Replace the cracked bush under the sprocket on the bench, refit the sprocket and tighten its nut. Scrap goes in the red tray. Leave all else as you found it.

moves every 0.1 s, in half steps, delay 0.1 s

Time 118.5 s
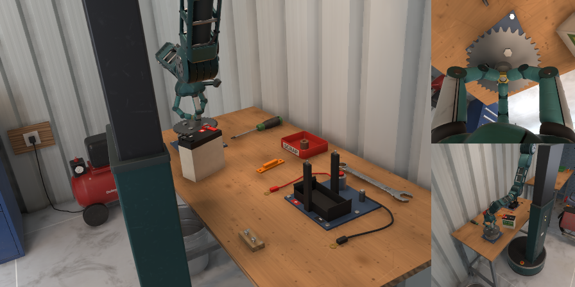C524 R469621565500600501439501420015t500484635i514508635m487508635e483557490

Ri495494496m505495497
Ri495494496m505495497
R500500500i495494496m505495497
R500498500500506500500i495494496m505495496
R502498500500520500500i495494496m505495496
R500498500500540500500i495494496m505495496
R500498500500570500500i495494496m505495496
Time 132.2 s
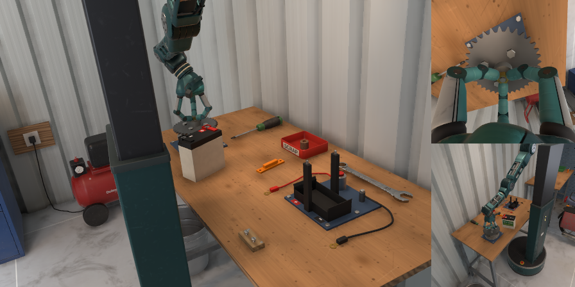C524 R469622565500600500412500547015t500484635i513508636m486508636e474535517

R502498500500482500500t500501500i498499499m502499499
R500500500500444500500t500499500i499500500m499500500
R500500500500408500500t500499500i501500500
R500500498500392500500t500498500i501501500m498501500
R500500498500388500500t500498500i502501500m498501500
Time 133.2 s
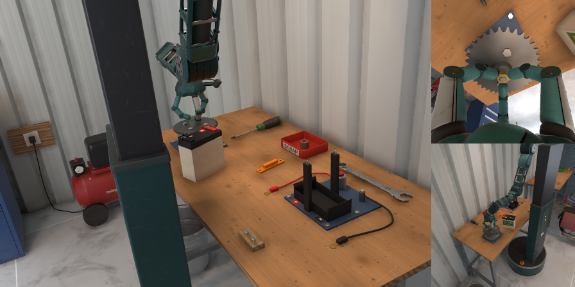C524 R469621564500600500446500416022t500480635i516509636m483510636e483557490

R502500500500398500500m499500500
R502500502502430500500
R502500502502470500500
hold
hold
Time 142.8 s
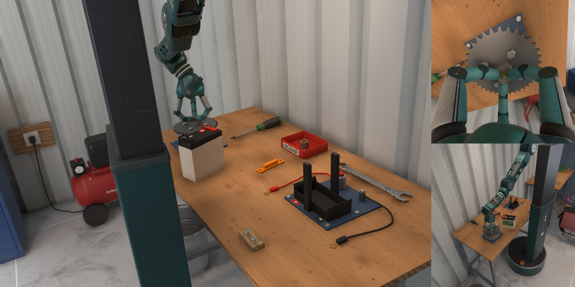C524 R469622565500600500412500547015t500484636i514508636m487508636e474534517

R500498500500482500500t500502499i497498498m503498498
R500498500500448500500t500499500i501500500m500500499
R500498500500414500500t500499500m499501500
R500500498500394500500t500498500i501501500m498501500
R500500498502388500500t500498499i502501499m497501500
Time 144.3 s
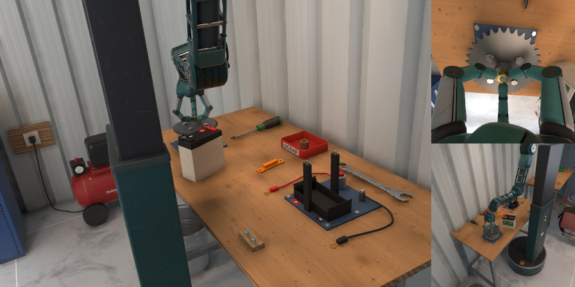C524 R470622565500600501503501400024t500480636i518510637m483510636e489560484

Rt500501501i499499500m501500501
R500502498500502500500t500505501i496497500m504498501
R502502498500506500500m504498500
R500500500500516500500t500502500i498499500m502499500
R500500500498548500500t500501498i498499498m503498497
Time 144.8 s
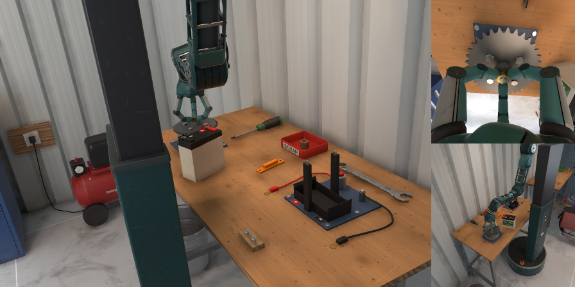C524 R470622565500600501502501400018t500483637i515509637m485509637e489560483

R500500498498582500500t500503497i495497496m505497496
R500500498500602500500t500504496i494497495m507496495
R500500500500610498500t500505497i494497496
R500498502500612498500t500505497m507496495
R500498502502612500500t500505497i494497496
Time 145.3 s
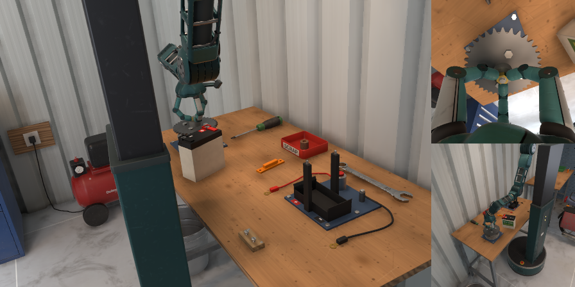C524 R470622564500600500436500423016t500483636i514508635m486508636e483556490

R500498502502614500500
R500498502500612500500
R500496500500604500500
R500496502500596500500
R502496500500578500500
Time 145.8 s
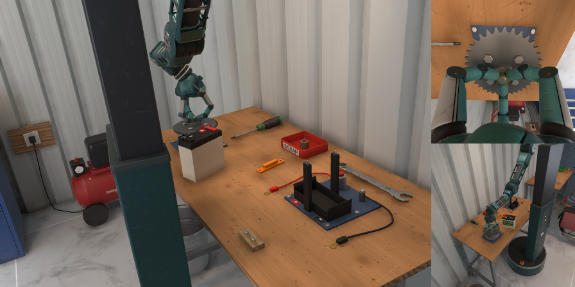C524 R469622564500600501401500512016t500483636i514508635m486508636e475543508

R502496500500544500500
hold
R502496500500502502500
hold
hold
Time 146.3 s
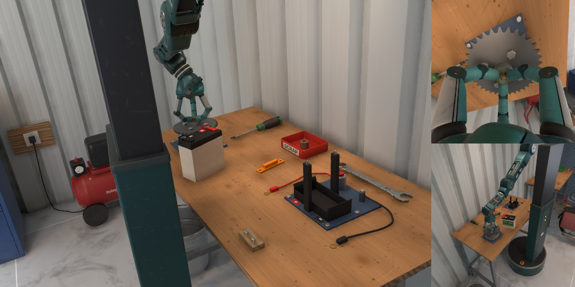C524 R469622564501600500412501547016t500484636i514508635m486508636e474533518

R500498500500494500500t500502499i496498498m504497497
R500498500500482500500t500501500i499500500m501499500
R500498500502446500500t500499500i501500500m499500500
R500500500502412502500t500498500i501501500m498501500
R500500498500394500500t500497499i502501499
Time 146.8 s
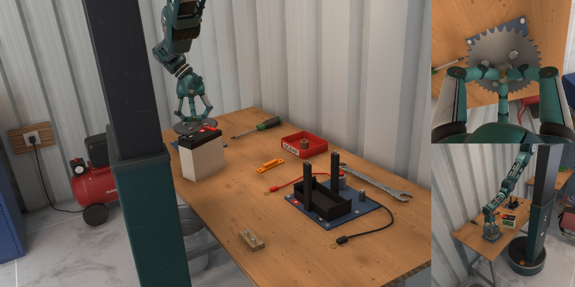C524 R469622565500600500405500531017t500483636i515508636m486508637e475538513

R500500498500390500500m498501500
R500502500500388500500t500499500
R500502500500388500500
R500500498500388500500
R502500498500388500500i501500501m499500500
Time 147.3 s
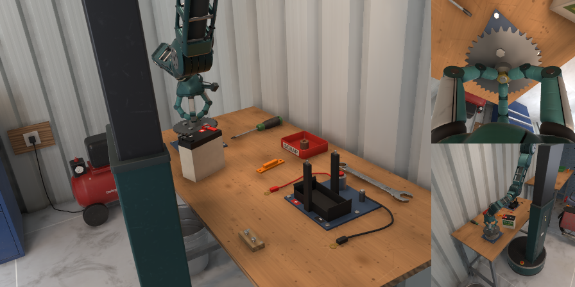C524 R469622565500600499422500437022t500480636i516510635m483510637e481554494

R502500498502392500500
R502500500502398500500t500499501
R502498502502428500500
R502498502502466500500
hold
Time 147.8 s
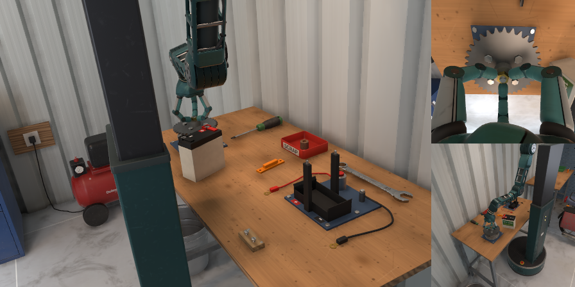C524 R470622565500600500500500400023t500480637i517510636m483510637e489560484

hold
R500502500500502500500t500502500i499500500m501499500
R500502500498504500500t500505500i496498500m505497500
R500500500498508500500t500505500
R500500500500516500500t500500499i499500499m501499499
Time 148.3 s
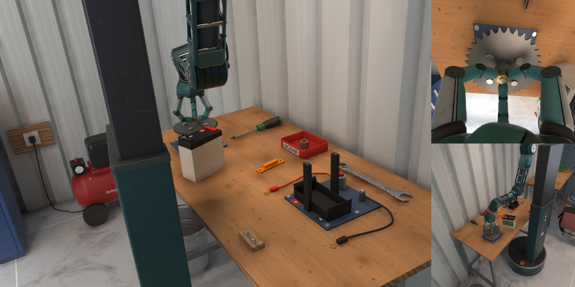C524 R470622565500600500503500400020t500482637i516509636m484509637e489560484

R500500498500548500500t500502498i497498498m503498497
R500502498500582500500t500504496i494496495m506496494
R500500500500602500500t500506496i492496495m508495494
R500500500500608500500
R500498500500612500500t500506497
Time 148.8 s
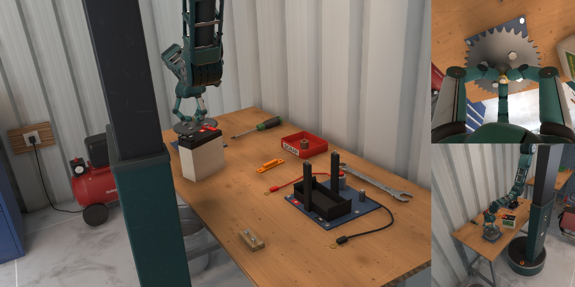C524 R469622564500600500453500412016t500483636i514508635m486508635e485558488

R500498500500612500500
R500498500500612498500
R500498500500612498500
R500498500500604500500
R500498500500594500500
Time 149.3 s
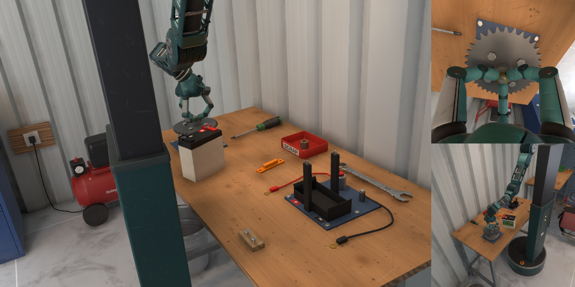C524 R469622564500600500400500494016t500484636i514508635m486508636e476546505

R502498500500578500500
R502498500500546500500m507496496
Rt500504498i496497497m505497497
hold
hold
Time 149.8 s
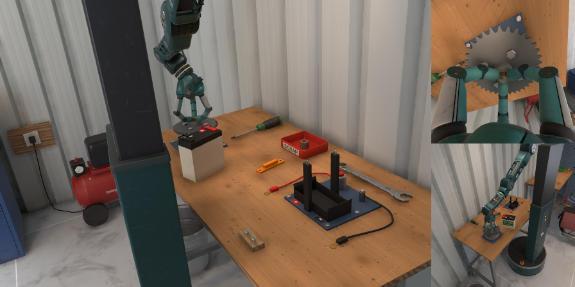C524 R469622565500600500412500547016t500484636i514508636m486508636e474533518

hold
R500498500500494500500t500503498i496497497m504497497
R500498500500482500500t500501499i498499499m502499499
R500498500500450500500t500499500i501500500m499500500
R500500500500418500500
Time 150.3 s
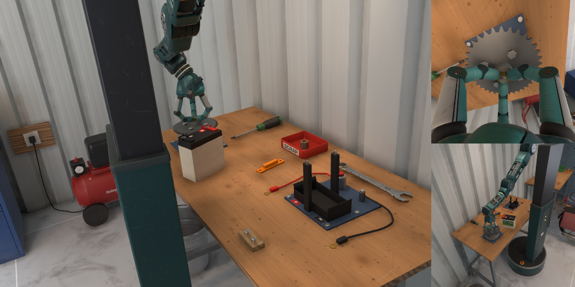C524 R469622565500600500409500542016t500484636i514508636m486508636e474535516

R500500498500398500500t500498500i501501500m498501500
R500500498500390500500t500498500i502501500m497502500
R502500498500388500500m498501500
R502500498500388500500
R500500498500388500500t500499500
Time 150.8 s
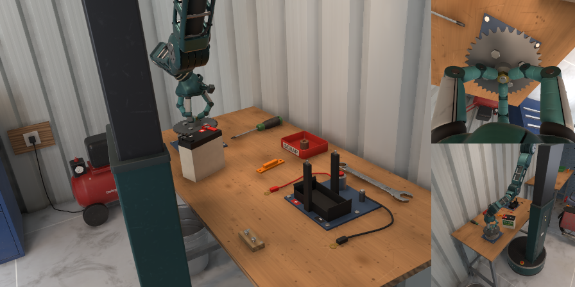C524 R469622565500600500410500456022t500481636i517510636m483510636e479552498

R500500500502388500500m499500500
R502500500502392500500
R502500500500394500500
R502500502502424500500
R502500502502464500500i501500500
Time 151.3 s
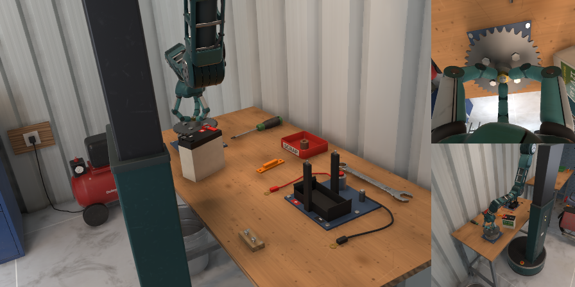C524 R469622564500600499488499401023t500480636i517510636m483510636e488559485

hold
hold
Rt500501500
Rt500505500i496498500m504498500
R500498498
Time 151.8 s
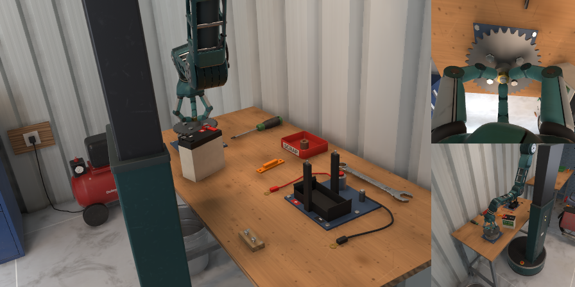C524 R470622565500600500504500400024t500480636i518510636m483510636e489560484

Rt500504500i496498500m504498500
Rt500499500m499500500
R500500500t500507495i491495493m509495493
R500500500500502500500t500514489i482490484m518489484
R500500500500508500500t500516489i481489484m519489484
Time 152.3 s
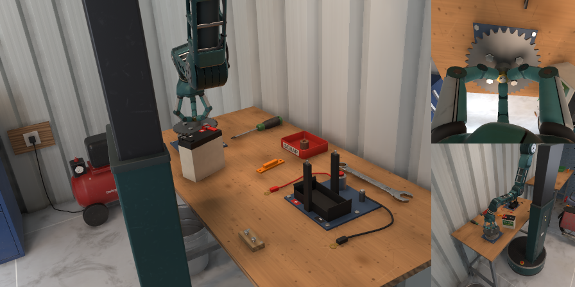C524 R470622564500600500504500400017t500483636i514508636m485508636e489560484

R500498500500518500500t500513491i483490486m517490486
R500498500500550500500
R500498500500584500500
R500498500500604500500t500514490i482490485m518489485
R500498500500610500500t500516488i480488482m520488482
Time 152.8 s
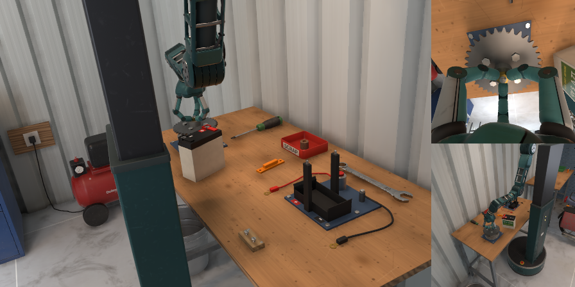C524 R470622564500600500469500405016t500484636i514508636m486508636e486559486

R500498500502614500500t500517486i478487479m522487479
R500498500502614500500t500518486i477487478m523486478
R500498500500614500500t500516488i480488482m521488482
R500498500500610500500t500513490i483490485m517490485
R500498500500588500500i483490486m517490486
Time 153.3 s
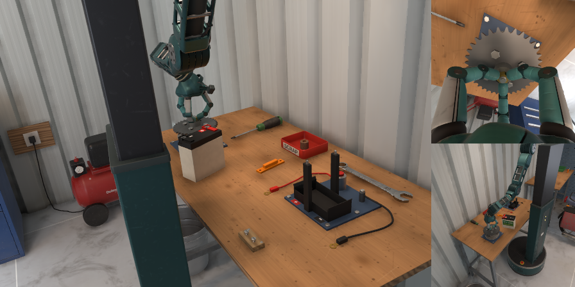C524 R469622564500600500403500476016t500484636i514508636m486508636e478549501

R502498500500558500500t500515489i481489483m519488483
R502498500500534500500t500517487i479488480m522487480
R500498500500520500500t500518485i477486477m524486477
R500498500500512500500
hold
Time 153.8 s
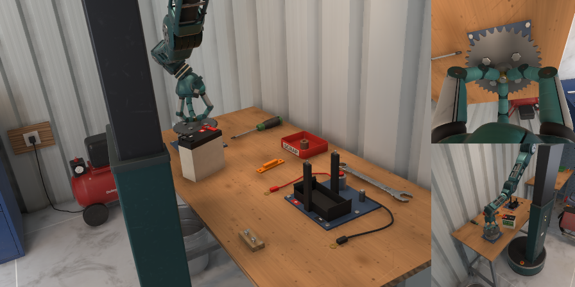C524 R469622565500600500403500525016t500484636i514508636m486508636e475541511

hold
Rt500516488i479488481m521488481
Rt500507495i490494493m510494493
Rt500499500i499500500m501500500
Ri501500500m499500500
Rt500498500i502501500m498501500
Rt500498500i502501500m498501500
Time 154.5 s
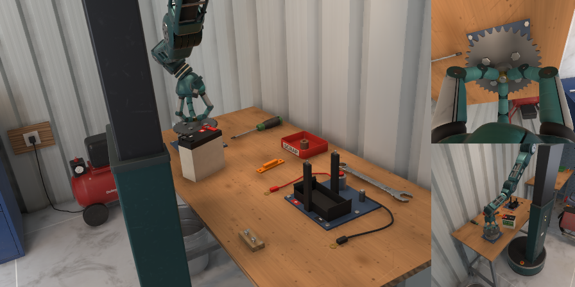C524 R469622565500600500404500527018t500482637i515509637m485509637e475540512

Rt500496499i504502499m496502499
Rt500490500i509505500m492505500
Rt500488500i510506500m490506500
hold
Rt500496500
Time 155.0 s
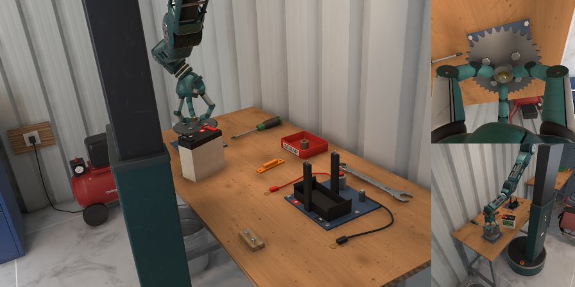C524 R470622565500600500404500527041t500471637i524514637m476514636e475540512

hold
R500498500
R500488500
R504474498
R526470497
R556474497
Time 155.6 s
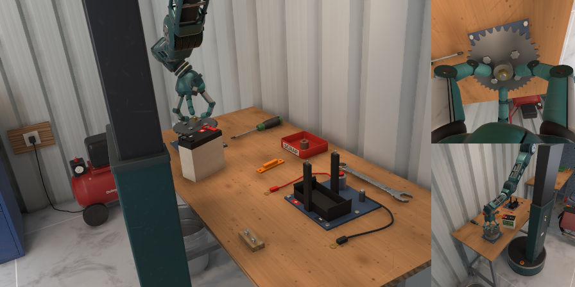C524 R470619565500600501404500527046t500468637i527516637m473516636e476542510

R582492498
R600510499500504500500
R604522497502522502500
R600524497504544502500
R590522496506558502500
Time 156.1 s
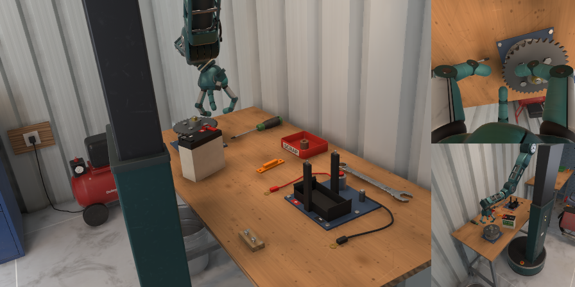C524 R491618564499600501406499533046t500468637i527516637m473516636e487548506

R582520496508564500500
R576518496512566501500
R570516493514564503500
R567514487514562503500
R563514485516562503500
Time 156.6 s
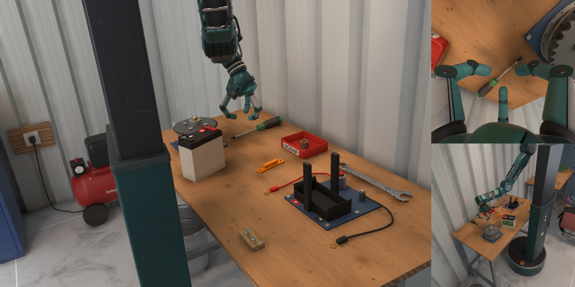C524 R512624563500599510438492578046t500468637i527516637m473516636e499548507

R559514483516564505500
R557512481518564507500
R555510479518562507500
R553510475516562507500
R551510472512562507500
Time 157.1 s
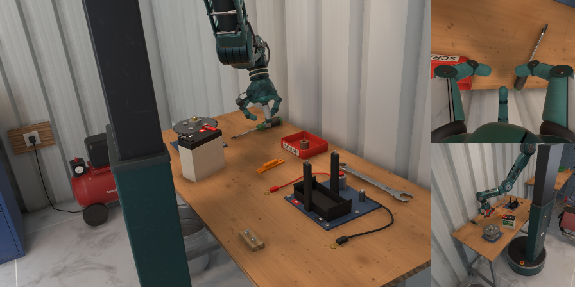C524 R528627559505597524492477597046t500468637i527516637m473516636e508552500

R550510468512564509500
R546508466510564510500
R544508464507564512500
R544506464503564512500
R542506460499564514500
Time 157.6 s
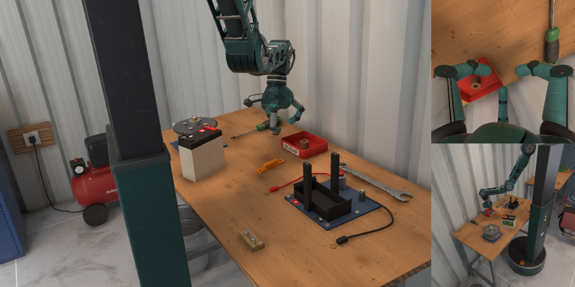C524 R541629551512595528548470582046t500468637i527516637m473516636e514555491

R538504458497562514500
R536502456495564514500
R534502456495564514500
R532502453493564514500
R530502449491562512500
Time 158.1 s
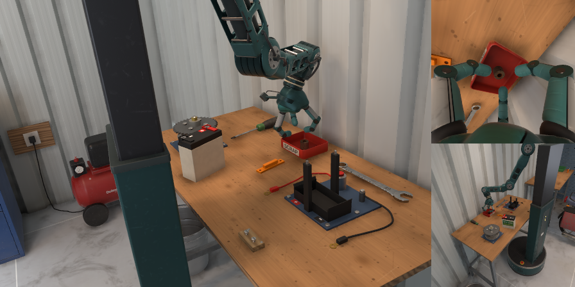C524 R551630539514597518589480541046t500468637i527516637m473516636e520556485

R531500447492562510500
R529500445494564510500
R529500445494566508500
R529502441494566506500
R531500439496564504500
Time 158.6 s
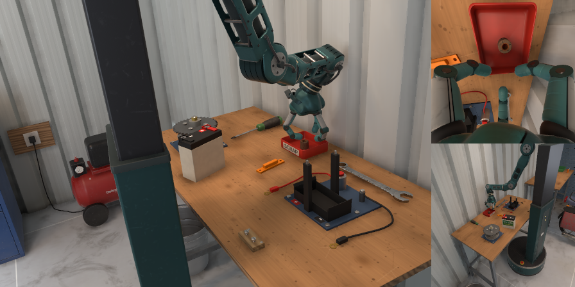C524 R559631525510599504598491485046t500468637i527516637m473516636e522558477

R533502436498564504500
R535502434498564502500
R537502434498562500500
R541504436498556498500
R538508454500544498500
